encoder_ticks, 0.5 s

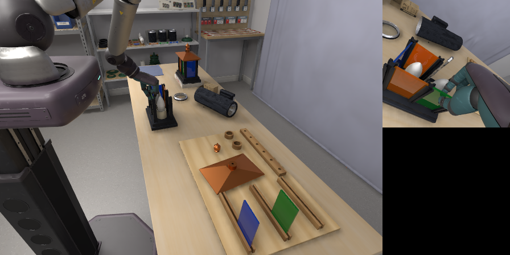R joints -48 67 34 109 69 -65 -28, 259 402 146, 6 0 -100, 98 17 6, 0, tips 15 38 124, 16 55 126, 7 45 64, -10 42 58, -22 42 52. Torso joints 843. Base. Camera 367 -487 578, 7 82 -56, 100 -8 1
1501,2814,2439,3289,2828,1313,1731,0,15,38,124,16,55,126,7,45,64,-10,42,58,-22,42,52,843,0,0,2048

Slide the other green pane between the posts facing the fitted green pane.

1501,2813,2440,3288,2830,1313,1729,6,15,32,124,15,63,126,6,43,72,-10,41,64,-21,39,56,843,0,0,2048
